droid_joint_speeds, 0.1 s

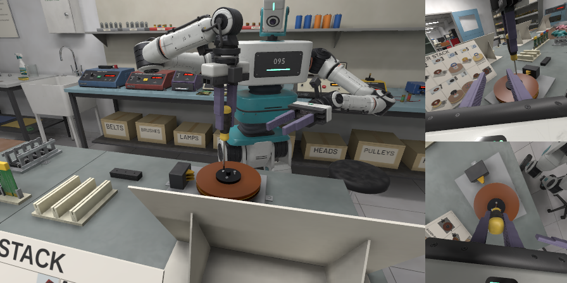R joints 105 58 -83 103 102 -107 21, 434 -300 231, 0 -1 -100, -43 90 -1, 29. L joints 58 31 -74 116 -143 22 22, 451 -141 210, 35 -92 -16, -94 -34 -9, 52. Torso joints 385. Base. Camera 1046 -474 463, -89 20 -41, 22 97 -1

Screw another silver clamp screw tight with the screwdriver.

[-0.01, 0.01, 0.02, 0.08, -0.03, 0.02, -2.17, 0.85, -0.01, 0.01, 0.00, 0.00, -0.01, -0.01, 0.00, 0.59, 0.005, 0.000, 0.000, 0.00]
